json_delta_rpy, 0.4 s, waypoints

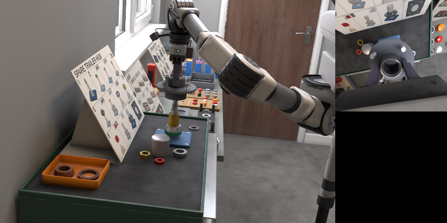R 679 -88 209, 0 0 -100, 0 -100 0, 56. Base. Camera 582 1265 567, 8 -94 -33, -99 -11 7

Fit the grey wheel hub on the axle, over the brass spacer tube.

{"arm": {"position": {"x": -1.9, "y": -0.1, "z": -7.4}, "rotation": {"roll": 0.1, "pitch": -0.1, "yaw": -0.1}, "grip": 0.42}, "base": {"forward": -0.1, "left": 0.0, "turn_left": 0.0}}
